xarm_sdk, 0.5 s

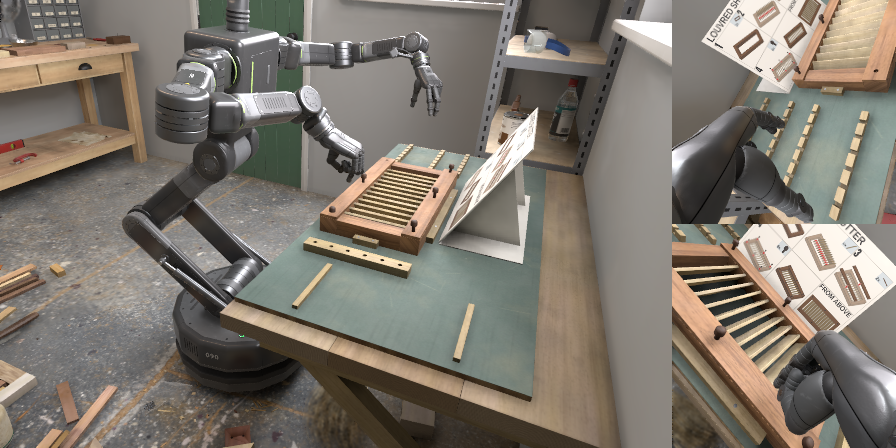R 419 -214 893, 7 7 -100, 98 20 8, 0, tips 21 44 80, 17 48 124, 6 43 74, -10 40 66, -22 39 59. L 547 339 963, 0 0 -100, -66 75 0, 96, tips 15 12 123, 24 -106 124, 6 -106 125, -10 -40 66, -22 -39 60. Base. Camera 642 -1271 1333, -20 86 -47, 97 26 5
right.set_servo_cartesian([418.9, -213.7, 892.6, 175.2, -2.9, 102.1])
right.set_gripper_position(0)
right.move_thumb(21.0, 44.1, 80.2)
right.move_index(17.4, 47.7, 124.2)
right.move_middle(6.1, 43.3, 74.3)
right.move_ring(-10.3, 40.0, 65.8)
right.move_little(-22.0, 39.0, 59.4)
left.set_servo_cartesian([546.6, 338.6, 963.5, -180.0, -0.3, -138.8])
left.set_gripper_position(850)
left.move_thumb(15.4, 12.1, 123.1)
left.move_index(23.6, -105.6, 124.3)
left.move_middle(6.2, -106.3, 125.4)
left.move_ring(-9.8, -40.1, 66.1)
left.move_little(-21.6, -39.1, 59.8)
base.move(0.0, 0.0, 0.0)

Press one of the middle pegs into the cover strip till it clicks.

right.set_servo_cartesian([436.3, -107.8, 886.6, 175.2, -3.0, 102.9])
right.move_thumb(20.5, 44.3, 80.3)
right.move_index(17.4, 48.2, 124.3)
right.move_middle(6.1, 43.3, 74.2)
right.move_ring(-10.3, 40.0, 65.7)
right.move_little(-21.9, 39.0, 59.3)
left.set_servo_cartesian([547.2, 339.4, 963.1, -179.9, -0.3, -138.8])
left.move_thumb(15.6, 11.6, 123.0)
left.move_index(23.5, -105.8, 124.7)
left.move_middle(6.1, -106.5, 125.7)
left.move_ring(-9.9, -40.4, 65.6)
left.move_little(-21.4, -39.1, 59.9)
base.move(0.1, -0.1, 0.0)
